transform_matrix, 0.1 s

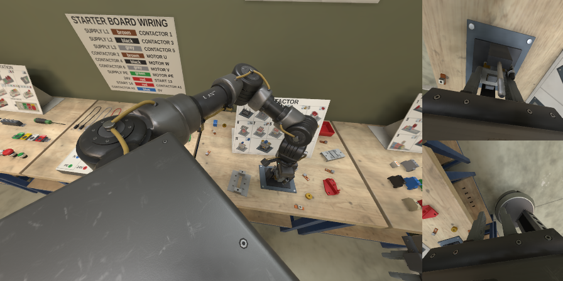R 460 -270 150, 0 0 -100, -81 -59 0, 30. L 522 81 44, 10 -11 -99, 73 68 0, 42. Base. Head 51 51. Camera 98 59 653, 39 48 -78, 78 -63 0
right matrix: 0.588 -0.809 -0.004 0.460 -0.809 -0.588 0.002 -0.270 -0.004 0.002 -1.000 0.150; gripper: 0.030
left matrix: -0.673 0.733 0.101 0.522 0.725 0.681 -0.108 0.081 -0.147 0.001 -0.989 0.044; gripper: 0.042
base: 0.000 0.000 0.000
head: 0.890 0.897

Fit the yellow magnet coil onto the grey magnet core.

left matrix: -0.673 0.732 0.103 0.522 0.724 0.681 -0.108 0.081 -0.149 0.002 -0.989 0.043; gripper: 0.038
